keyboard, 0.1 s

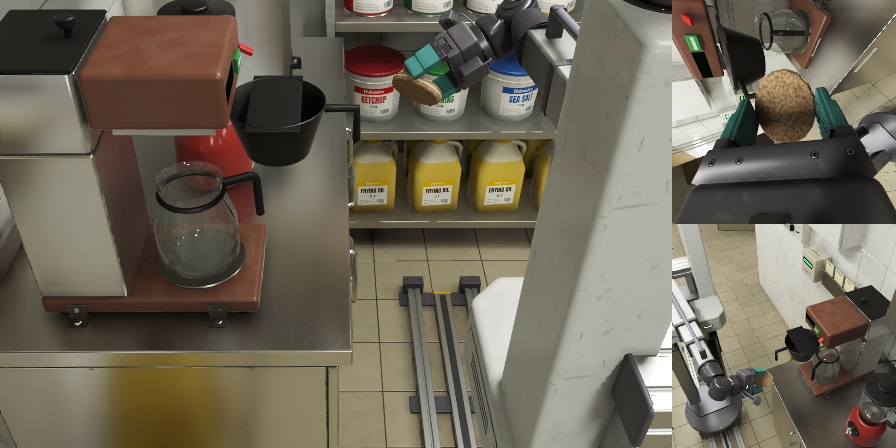R 143 583 1086, -84 50 -20, 40 83 40, 70. Camera 930, 0 63 77, 100 0 0

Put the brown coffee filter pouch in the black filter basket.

> d5 r7 s5 k8 e5 j1 x4
